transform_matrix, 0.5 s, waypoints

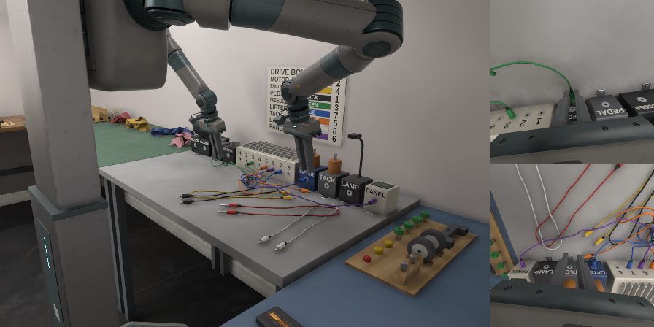R 553 -224 121, 24 -5 -97, 16 99 -1, 22. L 599 307 47, 24 0 -97, 0 100 0, 13. Base. Camera -338 -924 460, 64 72 -28, 75 -66 0
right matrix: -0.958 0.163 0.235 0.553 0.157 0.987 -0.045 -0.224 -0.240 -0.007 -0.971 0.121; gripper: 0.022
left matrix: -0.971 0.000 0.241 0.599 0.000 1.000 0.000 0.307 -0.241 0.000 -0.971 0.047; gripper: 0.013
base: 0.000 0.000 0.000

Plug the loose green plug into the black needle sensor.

right matrix: -0.957 0.174 0.230 0.550 0.169 0.985 -0.044 -0.213 -0.234 -0.003 -0.972 0.122
left matrix: -0.969 0.002 0.246 0.600 0.002 1.000 0.000 0.306 -0.246 0.001 -0.969 0.045; gripper: 0.000
